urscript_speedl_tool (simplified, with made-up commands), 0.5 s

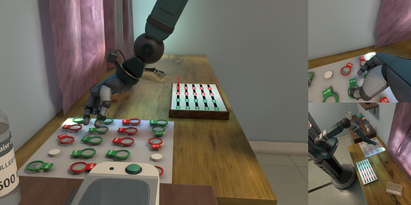R -158 291 686, -29 83 -48, -65 20 73, 25, tips 15 19 124, 16 75 126, 6 43 74. Base. Camera 354, 0 33 94, 100 0 0

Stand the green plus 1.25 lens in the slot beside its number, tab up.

speedl(in_tool([-0.019, 0.008, 0.027, 0.00, 0.00, 0.00]), a=5)
rq_move(188)
set_thumb([0.000, 0.000, 0.000])
set_index([0.000, 0.000, 0.000])
set_middle([0.000, 0.000, 0.000])
set_base([0.000, 0.000, 0.000])
